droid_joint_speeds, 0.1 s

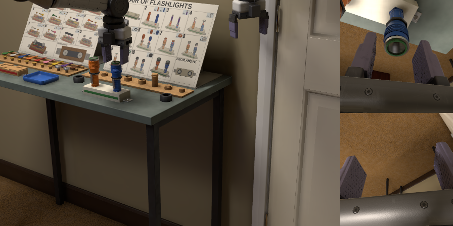R joints -48 3 0 132 0 -84 0, 104 -251 207, 0 -3 -100, 4 -100 3, 94. L joints 5 40 -70 112 18 -76 27, 193 171 135, 0 1 -100, -68 -73 0, 51. Torso joints 761. Base. Camera -1505 541 609, 89 -29 -36, -31 -95 -1

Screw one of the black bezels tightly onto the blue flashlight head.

[0.00, 0.00, 0.00, 0.00, 0.00, 0.00, 0.00, 0.00, 0.00, 0.00, 0.00, 0.00, 0.00, 0.00, 0.00, 0.41, 0.000, 0.000, 0.000, 0.00]
